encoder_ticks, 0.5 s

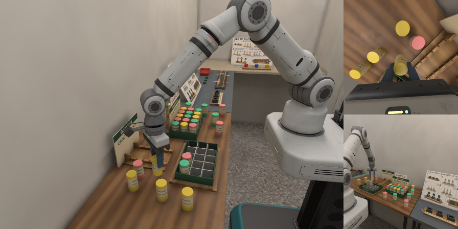R joints -24 43 91 0 45 -15, 602 244 96, 0 0 -100, 63 -78 0, 35. Torso joints 539. Base. Camera 441 801 569, 16 -88 -45, -99 -16 -4
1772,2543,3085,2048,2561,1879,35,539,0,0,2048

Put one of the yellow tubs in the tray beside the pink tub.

1821,2380,3283,2048,2528,1831,29,539,0,0,2048
